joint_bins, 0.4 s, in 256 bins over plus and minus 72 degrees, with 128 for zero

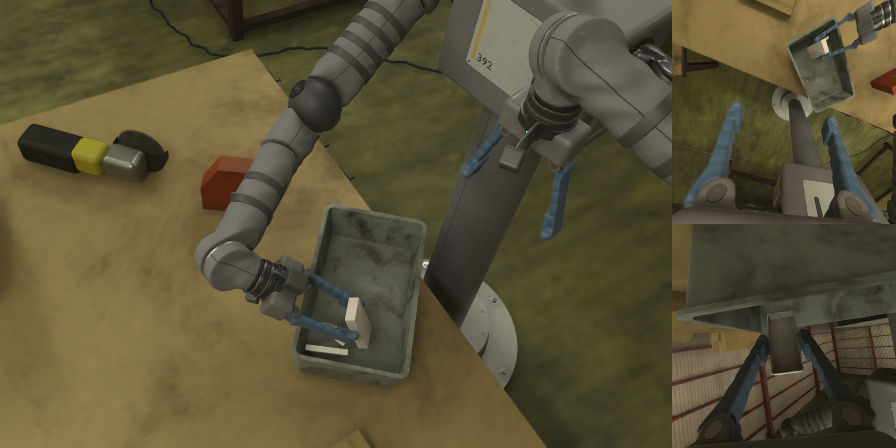R joints 57 -1 -54 35 -115 118 37, 510 100 845, -57 68 -46, -76 -65 0, 46. L joints 115 52 -77 123 -110 137 -151, 358 211 1192, 0 0 -100, 6 -100 0, 124. Camera 954 470 1898, -42 -42 -80, -77 63 8

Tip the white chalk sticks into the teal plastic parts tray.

128 128 128 128 128 128 128 92 128 128 128 128 128 128 128 255
